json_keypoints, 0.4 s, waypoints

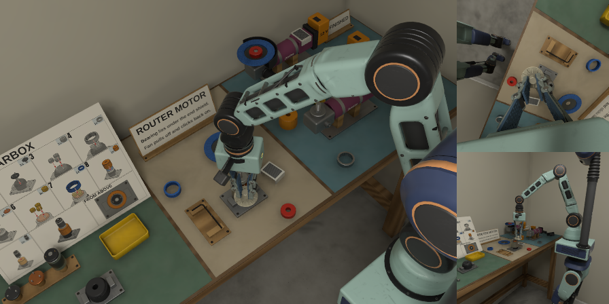R 417 161 142, 1 -1 -100, 76 66 0, 16. Base. Camera -111 485 1118, 53 -30 -80, -59 -80 -10
{"arm": {"points": [416.3, 162.0, 262.2, 403.3, 149.2, 142.2, 430.8, 173.1, 142.2]}, "base": [0.0, 0.0, 0.000]}

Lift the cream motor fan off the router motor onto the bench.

{"arm": {"points": [388.0, 175.5, 172.2, 386.8, 165.3, 52.2, 389.3, 185.1, 52.2]}, "base": [0.1, -0.1, 0.000]}
